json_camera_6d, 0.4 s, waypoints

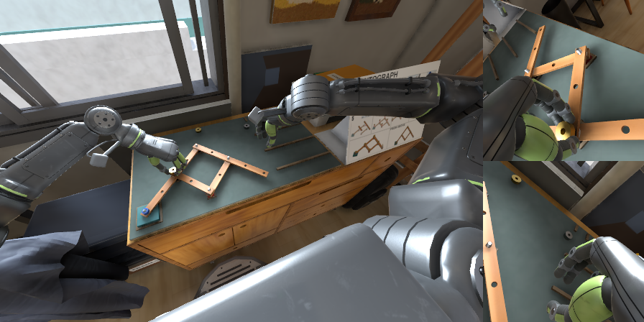R 77 -69 517, 0 63 78, -36 -73 59, 30, tips 15 24 124, 24 69 126, 6 69 125, -10 41 66, -21 39 59. L -227 33 534, 0 62 78, -100 5 -4, 17, tips 16 -29 124, 24 -58 124, 6 -64 125, -10 -40 59, -21 -40 54. Base. Head -21 51. Camera 494, 0 -63 -78
{"right": {"position": [0.077, -0.069, 0.517], "rotation": [-0.935, 0.277, -0.223, -0.355, -0.729, 0.585], "gripper": 0.030, "thumb": [0.015, 0.024, 0.124], "index": [0.024, 0.069, 0.126], "middle": [0.006, 0.069, 0.125], "ring": [-0.010, 0.041, 0.066], "little": [-0.021, 0.039, 0.059]}, "left": {"position": [-0.227, 0.033, 0.534], "rotation": [0.067, 0.780, -0.622, -0.998, 0.052, -0.042], "gripper": 0.017, "thumb": [0.016, -0.029, 0.124], "index": [0.024, -0.058, 0.124], "middle": [0.006, -0.064, 0.125], "ring": [-0.010, -0.040, 0.059], "little": [-0.021, -0.040, 0.054]}, "base": [0.000, 0.000, 0.000], "head": [-0.372, 0.890]}

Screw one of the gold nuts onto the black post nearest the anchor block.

{"right": {"position": [0.078, -0.069, 0.517], "rotation": [-0.935, 0.276, -0.224, -0.355, -0.729, 0.585], "gripper": 0.030, "thumb": [0.015, 0.024, 0.124], "index": [0.024, 0.069, 0.126], "middle": [0.006, 0.069, 0.125], "ring": [-0.010, 0.041, 0.066], "little": [-0.021, 0.039, 0.059]}, "left": {"position": [-0.225, 0.035, 0.533], "rotation": [-0.697, 0.562, -0.446, -0.717, -0.539, 0.441], "gripper": 0.003, "thumb": [0.015, -0.044, 0.120], "index": [0.023, -0.054, 0.123], "middle": [0.006, -0.054, 0.121], "ring": [-0.010, -0.041, 0.058], "little": [-0.021, -0.041, 0.052]}, "base": [0.000, 0.000, 0.000], "head": [-0.370, 0.891]}
